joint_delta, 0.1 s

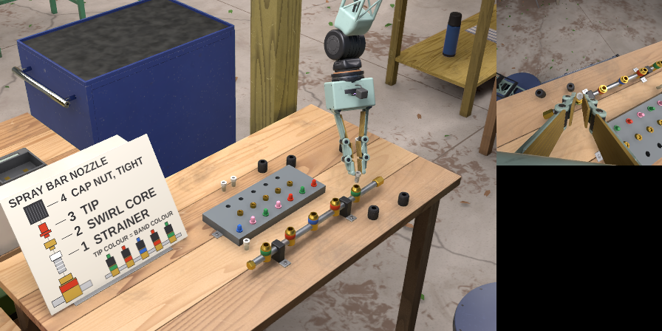R joints 10 47 118 45 38 -156, 648 43 132, -13 46 -88, 97 26 -1, 16. Torso joints 249. Base. Camera 890 1667 1248, 3 -82 -57, -100 -4 0

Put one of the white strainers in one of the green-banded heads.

R500505502512496486494 B500500500
